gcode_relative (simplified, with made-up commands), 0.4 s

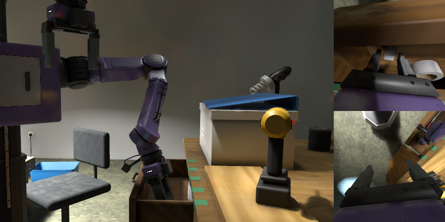R 419 67 1147, 0 0 -100, 0 100 0, 94. L 442 349 750, 30 17 -94, -50 87 0, 46. Camera 1049 -234 1100, -72 69 -9, 69 72 1

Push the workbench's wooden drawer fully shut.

T2 G91 G1 X-22.8 Y-53.8 Z60.3 A3.6 B-4.0 C5.7 S46.2
